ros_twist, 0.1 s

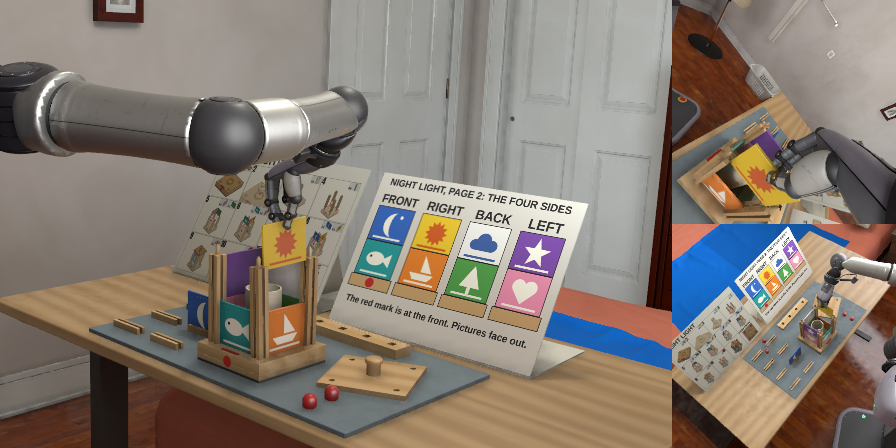R 367 -398 244, 3 2 -100, 40 92 3, 0, tips 13 31 104, 20 45 105, 5 44 105, -9 36 48. Base. Camera -966 -888 526, 94 29 -20, 30 -95 4

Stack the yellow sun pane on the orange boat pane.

twist: {linear: {x: 0.003, y: -0.010, z: -0.003}, angular: {x: 0.00, y: 0.00, z: 0.00}}
gripper: {position: 0.000}
thumb: {thumb_x: 0.000, thumb_y: 0.000, thumb_z: 0.000}
index: {index_x: 0.000, index_y: 0.000, index_z: 0.000}
middle: {middle_x: 0.000, middle_y: 0.000, middle_z: 0.000}
ring: {ring_x: 0.000, ring_y: 0.000, ring_z: 0.000}
cmd_vel: {linear: {x: 0.000, y: 0.000}, angular: {z: 0.00}}
